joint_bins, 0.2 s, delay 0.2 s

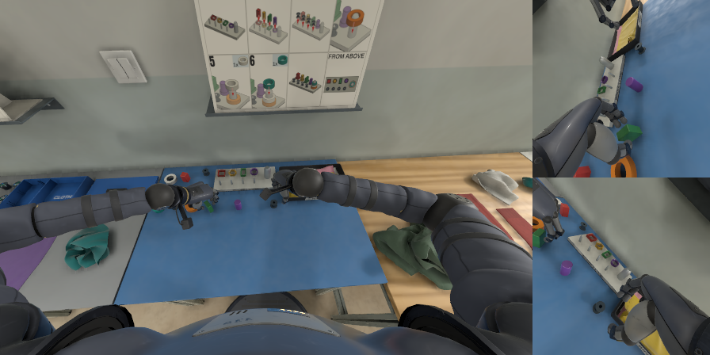R joints 55 36 -79 119 28 -76 63, 473 -51 118, 0 0 -100, 95 33 0, 50, tips 15 15 124, 24 79 125, 6 79 126, -10 40 66, -22 39 60. L joints 61 64 -96 114 39 -33 19, 470 230 47, 15 14 -98, -66 76 0, 31, tips 15 -25 124, 24 -70 125, 6 -70 125, -10 -40 65, -21 -39 59. Torso joints 753. Base. Head 0 52. Camera 125 0 657, 62 0 -79, 0 -100 0

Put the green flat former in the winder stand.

128 128 128 128 128 128 128 132 128 128 128 128 128 128 128 128 128 128 128 128 128 128 128 127 127 128 126 127 129 128 89 128 128 128 128 128 128 128 128 128 128 128 128 128 128 128 128 128 128 128 128 128
